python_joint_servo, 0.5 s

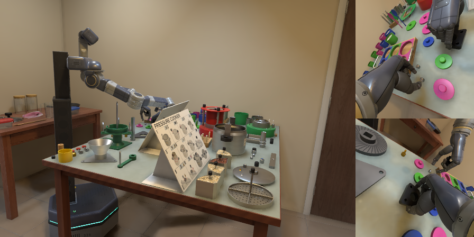R joints 30 68 -83 48 106 -87 -101, 527 -161 16, 0 1 -100, -42 91 1, 37, tips 15 10 125, 15 80 125, 7 43 68, -10 40 61, -21 40 55. L joints 26 66 -96 98 32 -71 67, 499 17 51, 1 0 -100, -97 22 0, 15, tips 15 -25 125, 15 -69 126, 6 -43 75, -10 -40 67, -21 -39 60. Torso joints 560. Base. Camera -88 -1876 493, 41 89 -21, 91 -41 4
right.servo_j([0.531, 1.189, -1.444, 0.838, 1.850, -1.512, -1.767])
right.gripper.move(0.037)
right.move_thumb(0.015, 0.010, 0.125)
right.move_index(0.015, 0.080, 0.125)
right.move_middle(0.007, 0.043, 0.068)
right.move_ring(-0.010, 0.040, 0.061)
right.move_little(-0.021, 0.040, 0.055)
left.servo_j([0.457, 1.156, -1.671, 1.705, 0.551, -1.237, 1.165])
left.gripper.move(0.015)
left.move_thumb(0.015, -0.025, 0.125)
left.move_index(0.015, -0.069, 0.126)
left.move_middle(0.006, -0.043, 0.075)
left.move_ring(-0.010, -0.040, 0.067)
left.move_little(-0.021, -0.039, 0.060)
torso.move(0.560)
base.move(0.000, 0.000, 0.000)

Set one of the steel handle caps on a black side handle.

right.gripper.move(0.022)
right.move_thumb(0.016, 0.033, 0.122)
right.move_index(0.017, 0.058, 0.121)
right.move_middle(0.007, 0.043, 0.063)
right.move_ring(-0.010, 0.041, 0.057)
right.move_little(-0.021, 0.040, 0.052)
left.servo_j([0.464, 1.113, -1.699, 1.670, 0.515, -1.196, 1.162])
left.gripper.move(0.016)
